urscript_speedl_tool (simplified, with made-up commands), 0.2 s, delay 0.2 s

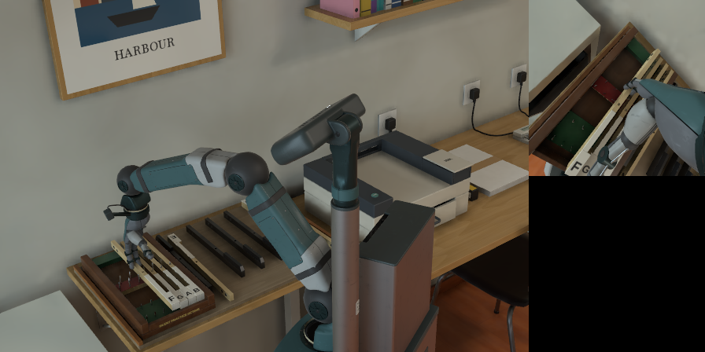R -372 1123 1667, 32 80 -51, -42 60 68, 96, tips 15 -36 106, 23 130 107, 2 131 108. Base. Camera 1233, -2 47 88, 100 5 0

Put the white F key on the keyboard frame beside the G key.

speedl(in_tool([0.002, 0.008, 0.011, 0.02, 0.02, -0.01]), a=5)
rq_move(0)
set_thumb([0.000, 0.000, 0.000])
set_index([-0.005, -0.004, -0.006])
set_middle([0.005, 0.001, -0.002])
set_base([0.000, 0.000, 0.00])
